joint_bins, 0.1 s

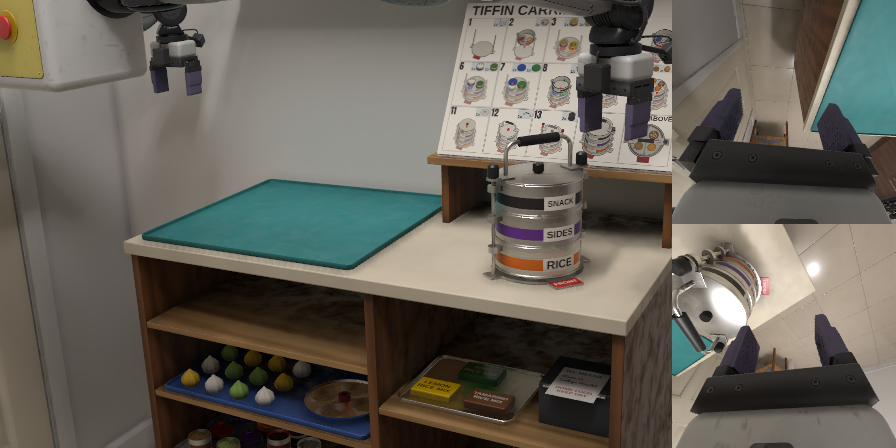R joints 95 81 -112 60 100 -76 -4, 410 -750 257, 0 0 -100, -33 -95 0, 70. L joints 54 43 -50 92 64 -103 37, 559 300 238, 0 0 -100, 0 -100 0, 94. Torso joints 490. Base. Camera -860 -1215 532, 76 58 -29, 60 -80 -5

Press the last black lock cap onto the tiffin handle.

128 128 128 128 128 128 128 189 128 128 128 128 128 128 128 255 128 128 128 128
